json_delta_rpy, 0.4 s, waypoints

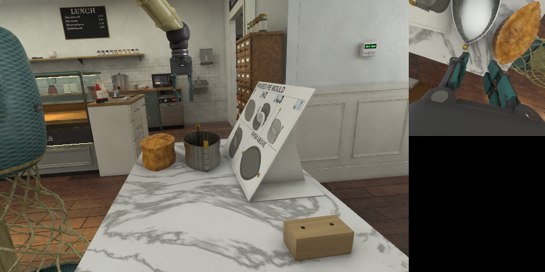R 732 -74 223, 1 0 -100, -99 11 -1, 42. Camera 585 -1006 316, 22 94 -26, 97 -24 -6

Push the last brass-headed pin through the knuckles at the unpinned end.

{"arm": {"position": {"x": -3.7, "y": -0.5, "z": 7.6}, "rotation": {"roll": -0.4, "pitch": 0.3, "yaw": 0.0}}}
